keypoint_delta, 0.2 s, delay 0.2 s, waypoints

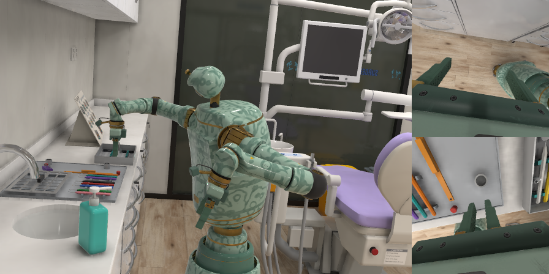R -372 514 2026, 0 100 1, -9 -1 100, 19. L 28 519 1332, -34 94 0, 0 0 100, 110. Base. Camera 600, 2 19 98, 100 -9 0

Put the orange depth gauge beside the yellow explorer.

R498500443501499497500500497 L499500499502500500500500500 B500500500
